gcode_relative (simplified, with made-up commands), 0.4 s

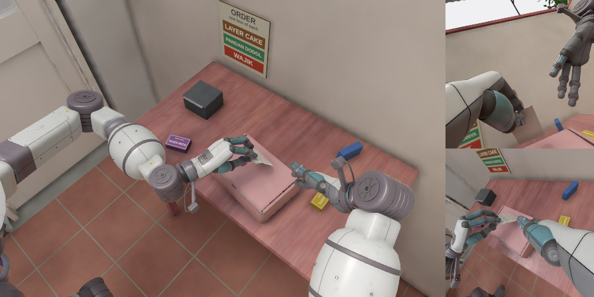R 729 -234 223, -71 40 -57, 70 46 -55, 34, tips 73 128 92, 38 177 120, 6 187 130. L 772 -48 184, 81 -22 -54, -56 -2 -83, 0, tips 21 -51 153, 29 -66 155, 5 -68 154. Base. Camera 418 -442 964, 33 49 -81, 78 -62 -6

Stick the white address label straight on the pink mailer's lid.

T1 G91 G1 X0.0 Y20.7 Z-0.9 A0.0 B0.0 C0.0 S33.9
T2 G91 G1 X4.9 Y-1.0 Z-11.7 A0.0 B0.0 C1.8 S0.0
